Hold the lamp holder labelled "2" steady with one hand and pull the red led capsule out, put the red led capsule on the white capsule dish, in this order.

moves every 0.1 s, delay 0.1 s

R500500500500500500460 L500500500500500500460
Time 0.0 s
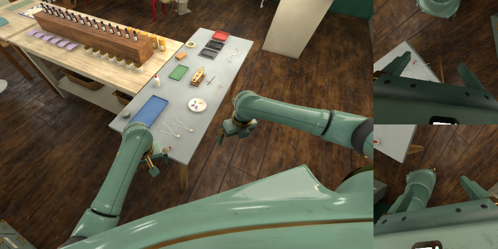C556 R545654334500600499596500529110e602580294 L463658309501600500404500471110e441610241

R497499501500498501460 L500498501499498499460
R493497503501495502460 L501496504498495497461
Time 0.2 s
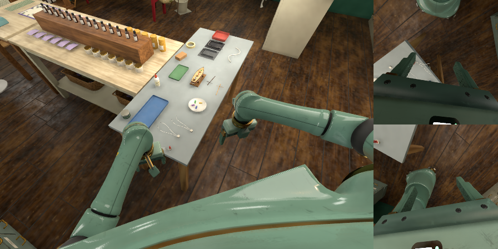C556 R545654334500600499596500529077e602580294 L463658309501600499405500470074e441610241

R487495505502491503470 L502494508497491494500e503497509
R481493507503487505500 L502492511496488491500e498495514
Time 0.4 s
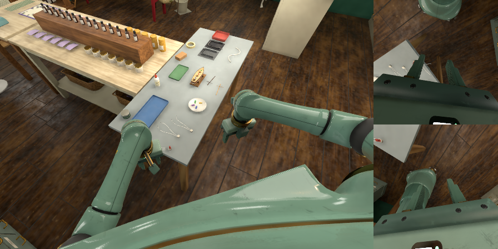C556 R543653335499600500594501534041e602580295 L464657310504600498406503466050e442609242

R477492508503485506500 L502491513495486490500e498494516
R477492508503484506500 L502490514495485490500e498493517
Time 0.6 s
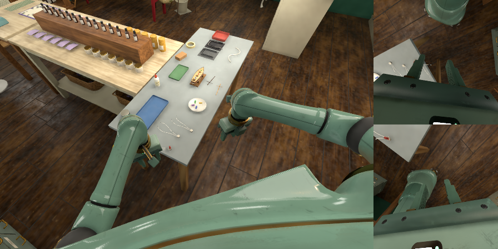C556 R539652336494600502590504544040e601581295 L464655313511599495410508457050e442608245

R477492508503484506500 L503490514495485490500e495493516
R477492509504484506500 L503489513495486490500e495493515
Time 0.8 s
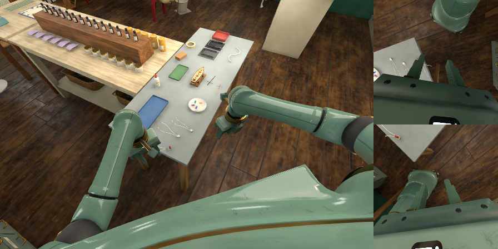C556 R534650338490599503584507554040e599581296 L465653316519598493416512446050e442607248

R478492508504485506500 L502489513495486490500
R477492507503485506500 L502490514495485490500
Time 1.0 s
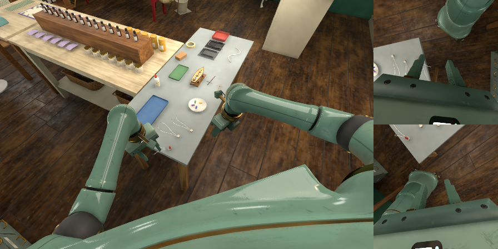C556 R529649340485599504576509564040e597582298 L466651319527596491424516438050e440605252

R478492508503484506500 L503490515495485490500
R477492508503484506500 L502489515495485490500
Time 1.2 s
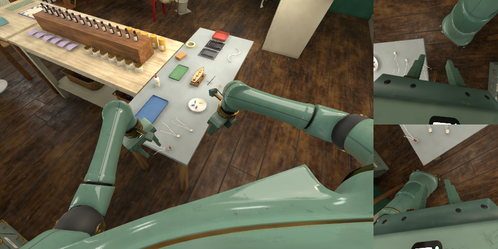C556 R524647342480598504568511573040e595583299 L466649322535593491432518429050e441604254

R477492507503485506500 L502489515496486490500
R477492507504485506500 L503489514496486490500
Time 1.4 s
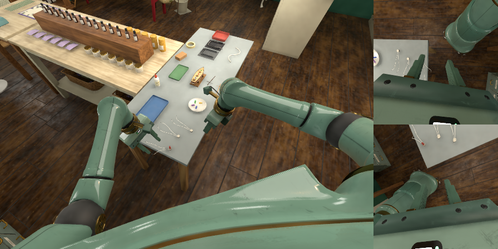C556 R519645344475597504558512580040e592583300 L467646325543590491442520421050e441602257

R478492507504484506500 L502489514495485490500
R478491507503484506500 L502489515495485490500
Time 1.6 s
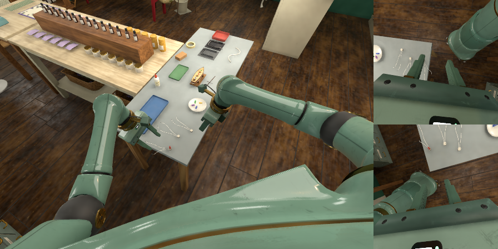C556 R514644345471596503548512587040e590584302 L467644329550586493452521415050e441601259

R478491507503485506500 L502489516495485490500
R477492507503485506500 L502489515495486491500
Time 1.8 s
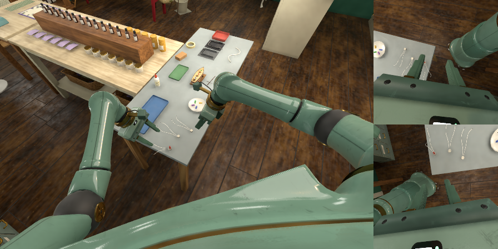C556 R510642347466594501537512592040e587584303 L468642332557582496464520409050e441600262

R478492507503485506500 L502489515495486491500
R478492507503485506500 L502489515495485490500
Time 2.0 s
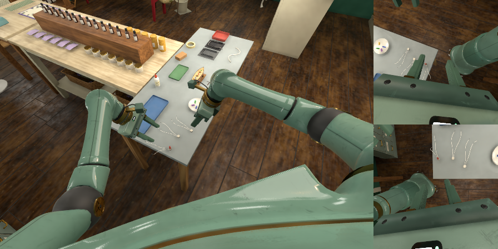C556 R505640349462592499526511596040e584585305 L468639335563578499475518405050e440598263

R478491507504484506500 L501488516496485490500
R478491506504484506500 L501489516496485490500
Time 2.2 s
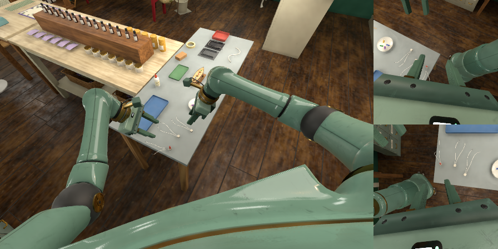C556 R500639350458591497514510599040e580585307 L469637339568573503487516402050e440597265

R478491506503485506500 L501489516495485490500
R478492506503485506500 L501489516495485490500
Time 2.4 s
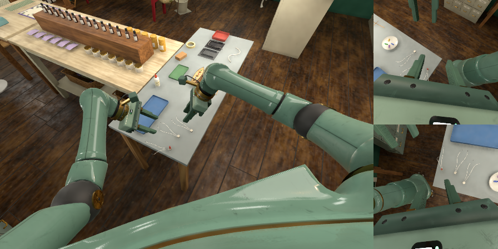C556 R495637352455589494501508600040e577585308 L469635342573568508499513401050e440596266

R478492507503485506500 L501488516495485490500
R479492506503485506500 L501489516495485490500
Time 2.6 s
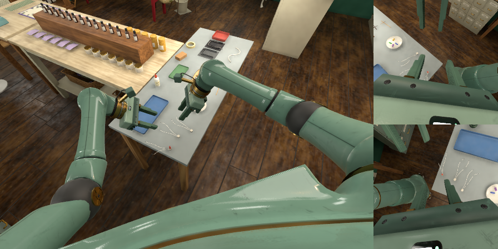C556 R491635353452587490490505599040e572584310 L469632346577563514511508401050e440596267

R481492505503487505500 L501490514496487492500e497500500
R486494504503490504500 L500492510498490494500e495501499
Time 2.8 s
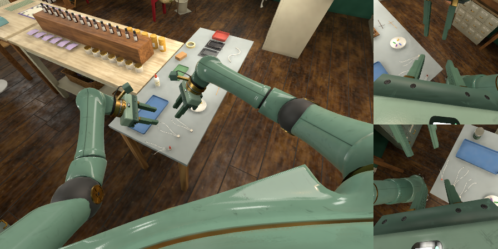C556 R486634355449585486479503598040e568584312 L470630349579558520522503402050e440595267

R492496502502494502500 L500495506499494496500e496501499
R497498500 L500498502
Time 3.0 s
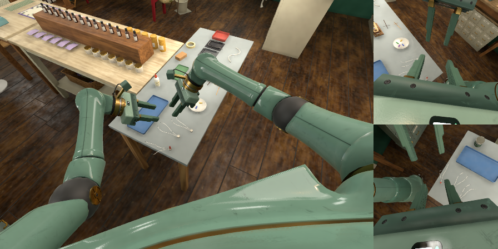C556 R484633356448584485472500596040e564583313 L470629351580555524528501404050e439595267

R499499500500499500500
R500499500
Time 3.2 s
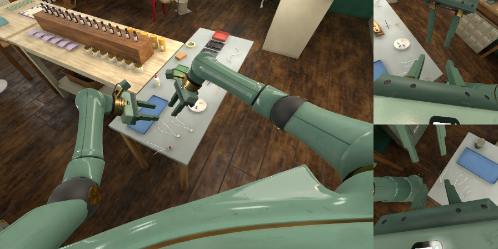C556 R483633356448584484471500596040e563583313 L470628352580555524529500404050e439595267

hold
R500501499 L500501499
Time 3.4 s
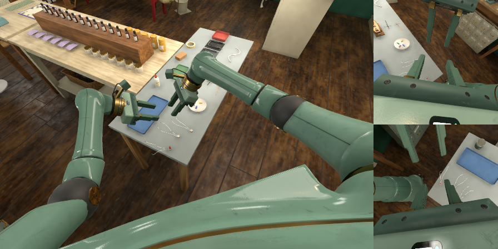C556 R483632356448584484470500596040e562583314 L469629352580555524529500404050e439595267

R500505500e500506499 L500504499e498505500
R500509500e500511499 L500508500e496510499
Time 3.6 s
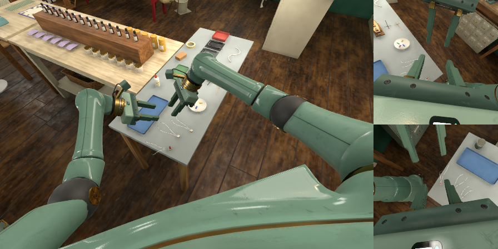C556 R483633356448584484470500596040e563583314 L470629352580555524529500404050e439595267

R500513500e501515500 L500513500e496515499
R500516500e502517501 L500516500e496519499
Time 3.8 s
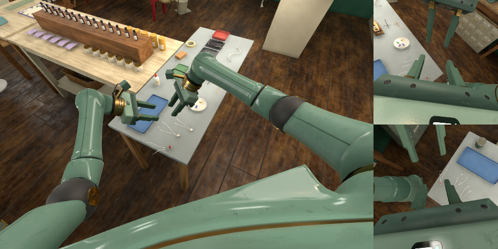C556 R483633356448584484471500596040e562583313 L470629352580555524529500404050e438595267

R500521499e502521500 L500521499e496522499
R500524499e500523499 L500524499e496522499
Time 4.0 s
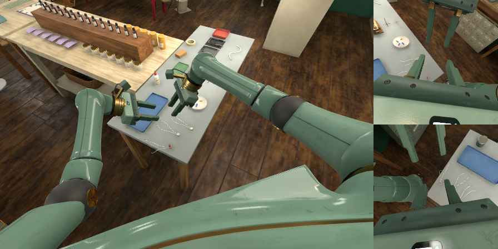C556 R483633356448584484471500596040e563582313 L470629351580555524529500404050e437595266

R500526500e499523499 L500526500e496521500
R500523500e500522500 L501523500e497521500
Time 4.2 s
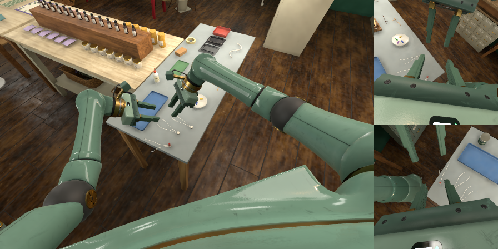C556 R483634355448584484471500596040e563582313 L470630351580555524529500404050e436595266

R500521499e502521501 L500521500e497522500
R500520499e502521501 L500520499e497522499
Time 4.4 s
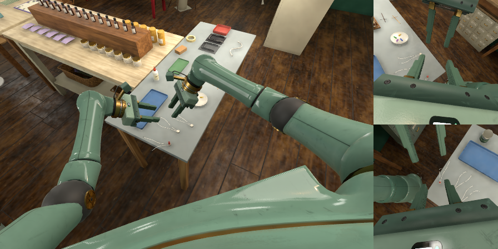C556 R483634355448584484470500596040e562583313 L470630351580555524529500404050e436595266

R500520500e501521501 L500521499e497522499
R500519500e501521501 L500520499e498522500
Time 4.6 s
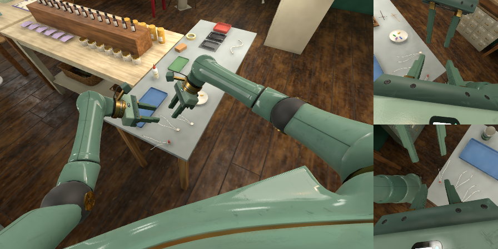C556 R483634355448584484471500596040e563583313 L470630351580555524529500404050e435595265

R500520500e501522501 L500520500e498522500
R501520500e502522501 L500519500e498522500
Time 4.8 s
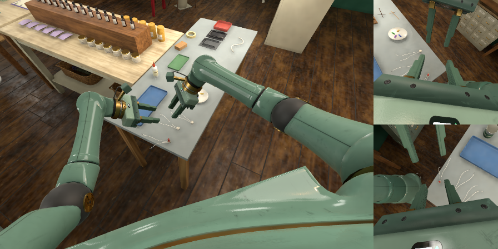C556 R483634354448584484471500596040e563583312 L470630350580555524529500404050e435596265

R501521499e502522501 L500521500e497522500
R500521499e502521501 L501521499e497523500
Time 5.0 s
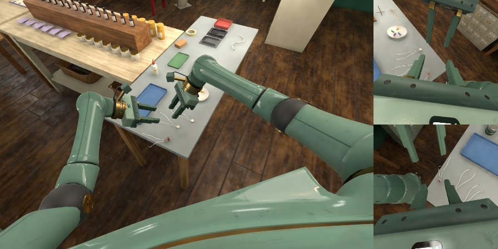C556 R484634354448584484471500596040e564583312 L470630350580555524529500404050e435596264

R500522500e501522501 L500521499e497523500
R500520500e501521502 L499521499e497523500
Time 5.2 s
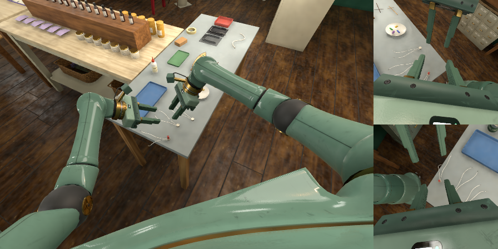C556 R484635353448584484471500596040e564583312 L471630349580555524529500404050e434596264

R500519499e502521502 L500520500e497523500
R500520500e502522502 L501520500e497523500
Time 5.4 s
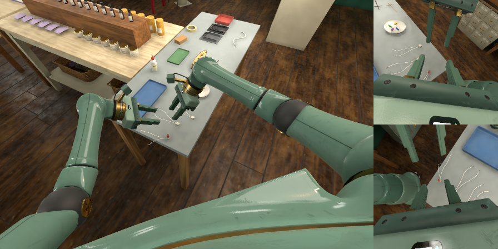C556 R484634353448584484471500596040e565583311 L470631348580555524529500404050e434597263

R500522500e501522502 L501521499e497523500
R500520500e502521502 L500520499e496523500
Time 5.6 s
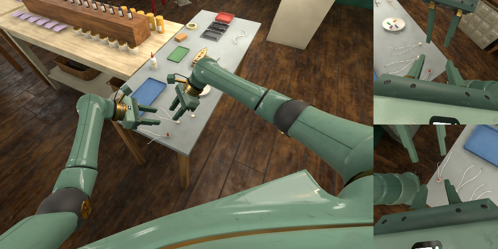C556 R484635352448584484471500596040e565583311 L471630348580555524529500404050e433597262

R500519499e502521502 L500520500e496522500
R500520499e502522502 L500520500e496522500
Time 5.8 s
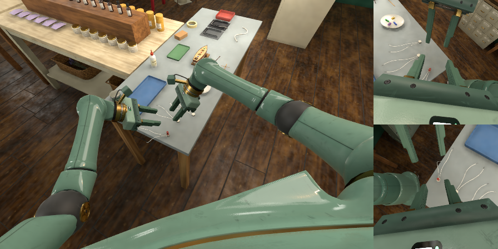C556 R485634351448584484471500596040e566583311 L471630347580555524529500404050e433598261

R500521499e502522502 L500520499e496523500
R500519500e502521503 L500519499e496523500
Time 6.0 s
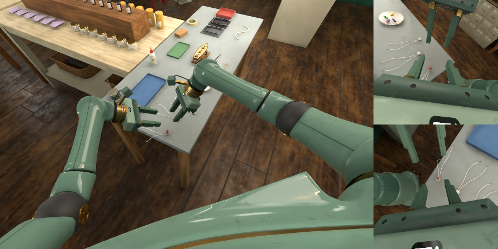C556 R485635350448584484471500596040e566584310 L471631346580555524529500404050e432598260

R500519500e503521503 L500519499e495523500
R500520500e503521503 L500520500e494523500
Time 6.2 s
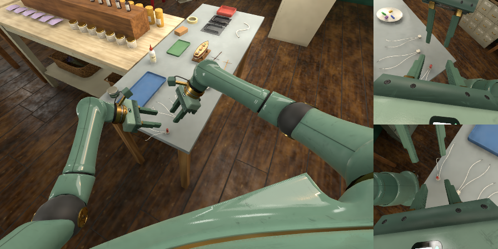C556 R485634349448584484471500596040e567584310 L472630345580555524529500404050e432599259

R500521499e503522503 L500521500e493523500
R500520499e503522503 L500520500e492523500
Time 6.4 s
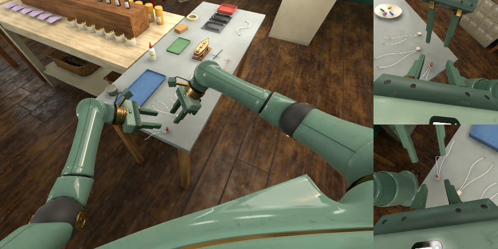C556 R485634348448584484471500596040e568584309 L472630344580555524529500404050e431599258

R500518500e504520504 L500517499e492523500
R500514500e505519505 L500513499e491523500
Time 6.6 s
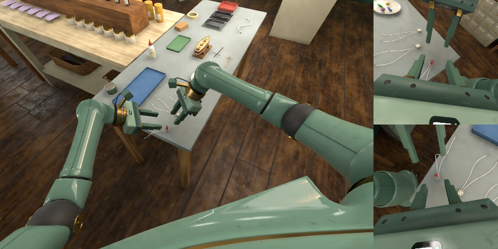C556 R486634347448584484471500596040e569584308 L472630343580555524529500404050e429600257

R500509500e504514504 L500509499e490517501
R500504500e503506503 L500505500e491507501
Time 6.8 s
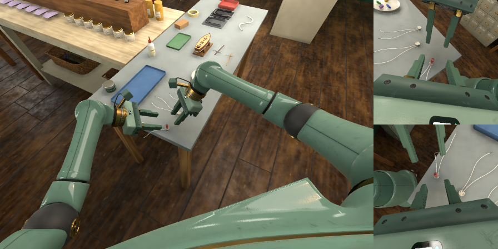C556 R486633345448584484471500596040e571584308 L473628341580555524529500404050e428600255

Le494500501
L500500499
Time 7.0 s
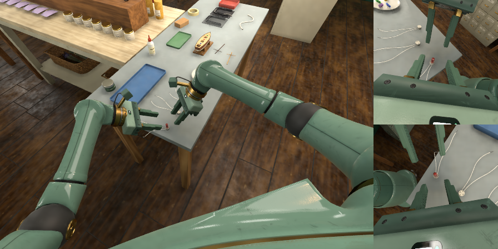C556 R486632345448584484471500596040e571584308 L473628341580555524529500404050e426601255

hold
hold
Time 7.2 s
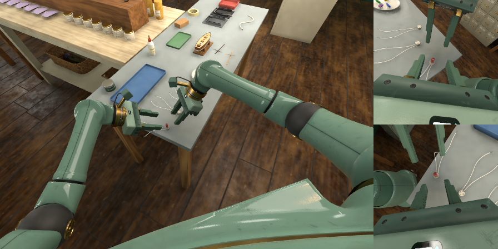C556 R486632345448584484471500596040e571584309 L473628341580555524529500404050e425601255

hold
R498502499500500500492 L501505500500500500490
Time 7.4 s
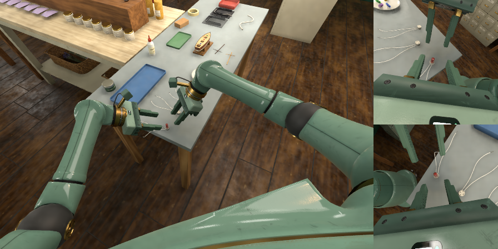C556 R486632345448584484471500596040e571584309 L473628341580555524529500404050e425601255

R496504498500500500484 L502511501500500500482
R495506498 L503517502
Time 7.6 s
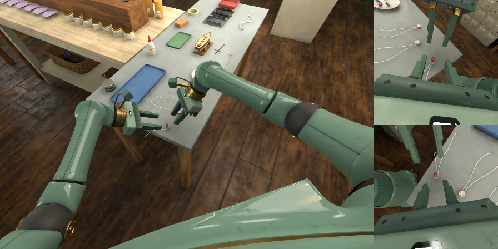C556 R486633345448584484471500596025e571584309 L473629341580555524529500404032e425601255

R494507498 L504521503
R493508498500501500500 L507522503
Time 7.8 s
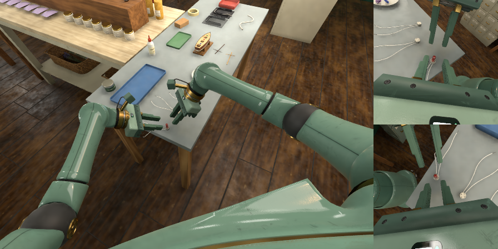C556 R485634345448584484470500596024e570585308 L474634342580555524529500404032e427601255

R493508498 L509520503
R494506498 L509516503
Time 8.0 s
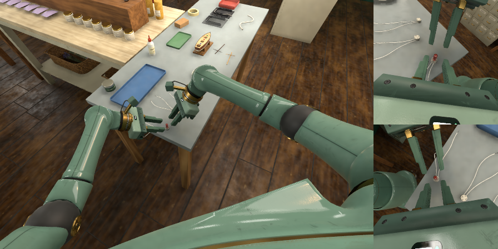C556 R483636344448584484471500596024e568585308 L476638342580554524529500404032e429600257

R496505499 L508512503500500500495
R498503499 L506507502
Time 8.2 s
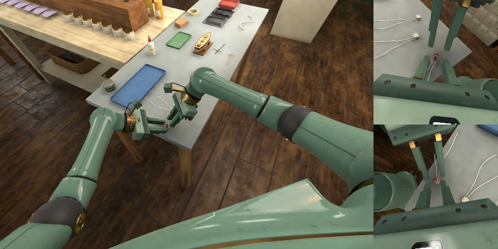C556 R482637344448584484471500596024e567586308 L477641343580554524529500404032e431600258

R498502499 L505504502500499500492
hold
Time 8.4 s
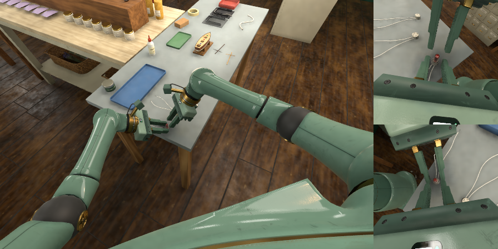C556 R481638344448584484471500596024e566586308 L479643344581554524529500404022e432599259

R499501499 L501501500500500500500
hold
